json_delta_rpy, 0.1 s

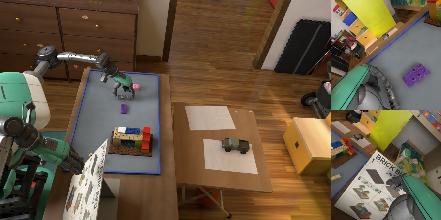R 423 -206 1032, 0 0 -100, 100 0 0, 96, tips 15 -12 123, 21 106 124, 4 106 125, -13 107 122, -28 104 102. L 580 369 814, -1 1 -100, -100 3 1, 50, tips 15 -2 124, 15 -91 125, 6 -43 75, -10 -40 66, -22 -39 60. Base. Camera 648 -717 1821, 10 70 -71, 99 -3 11

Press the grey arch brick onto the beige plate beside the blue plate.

{"left": {"position": {"x": 0.2, "y": 0.0, "z": -2.1}}}
